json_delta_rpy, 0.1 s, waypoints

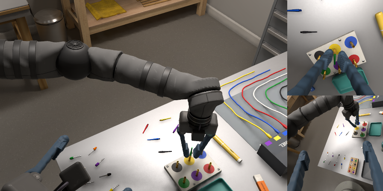R 419 -85 375, 44 69 -57, 66 -69 -31, 124. L 700 104 65, 0 0 -100, 95 -30 0, 12. Camera 453 -341 798, 15 69 -71, 98 -21 0

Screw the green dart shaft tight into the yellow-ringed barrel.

{"right": {"position": {"x": 0.0, "y": -0.1, "z": 0.0}}, "left": {"position": {"x": -0.6, "y": 0.5, "z": 0.2}, "rotation": {"roll": 0.4, "pitch": -0.1, "yaw": 60.8}, "grip": 0.09}}
